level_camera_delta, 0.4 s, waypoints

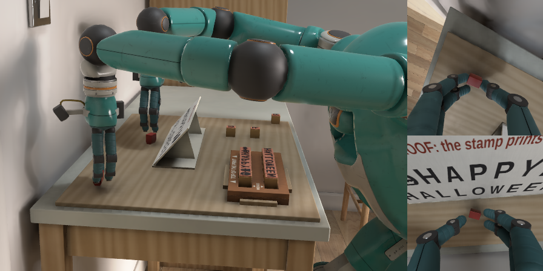R -112 322 1208, 0 100 0, -10 0 -100, 30, tips 0 -24 145, 12 23 147, -12 23 146. L -181 343 925, -1 100 -1, -34 0 94, 17, tips 0 17 145, 12 -19 147, -12 -16 146. Base. Camera 382, 1 28 96, 100 -3 0

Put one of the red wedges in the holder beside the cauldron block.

R500500500500500500501t500500500i500500500m500500500 L533466495500524495485t500496499i500505499m500500500 B500500500
